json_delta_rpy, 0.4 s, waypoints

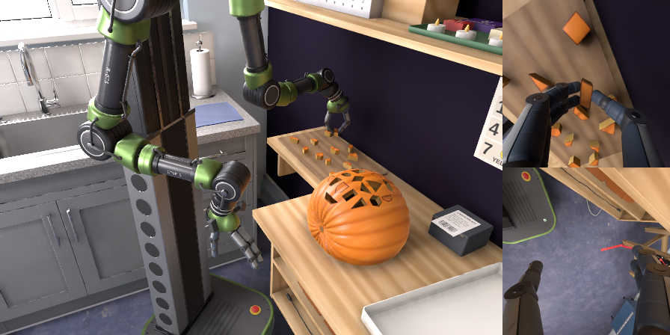R 258 -203 67, 30 -6 -95, 94 -14 31, 126, tips 0 -75 146, 12 74 147, -12 74 147. L 295 641 82, 2 5 -100, 96 29 4, 12, tips 0 15 145, 12 -15 147, -12 -15 146. Base. Camera 626 -830 778, -39 76 -52, 90 45 -1

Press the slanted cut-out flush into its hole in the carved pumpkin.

{"right": {"position": {"x": -0.3, "y": -0.5, "z": 0.0}, "rotation": {"roll": 0.1, "pitch": 0.0, "yaw": 0.0}, "index": {"index_x": 0.0, "index_y": -0.1, "index_z": 0.0}, "middle": {"middle_x": 0.0, "middle_y": -0.1, "middle_z": 0.0}}, "left": {"position": {"x": -28.4, "y": -49.6, "z": 17.5}, "rotation": {"roll": -2.3, "pitch": 1.8, "yaw": -21.1}, "grip": 0.00, "thumb": {"thumb_x": 0.0, "thumb_y": -7.0, "thumb_z": -2.7}, "index": {"index_x": 0.0, "index_y": 5.6, "index_z": -2.4}, "middle": {"middle_x": 0.0, "middle_y": 6.4, "middle_z": -2.0}}, "base": {"forward": 0.1, "left": 0.1, "turn_left": 0.0}}
